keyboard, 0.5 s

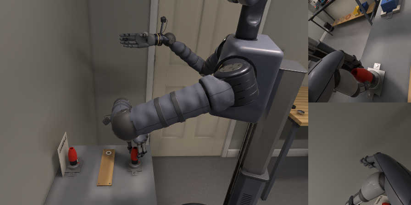R -96 225 1081, -52 -17 -83, -85 20 49, 96, tips 15 -12 123, 21 106 124, 4 106 125, -13 107 122, -28 104 102. L -42 666 751, 0 100 1, -75 0 66, 28, tips 22 -24 125, 23 -70 125, 5 -65 125, -10 -43 56, -22 -42 51. Base. Camera 741, 3 47 88, 100 -6 0

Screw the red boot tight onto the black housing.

L> e11 x15 thumb -5 0 -1 middle -1 -1 0
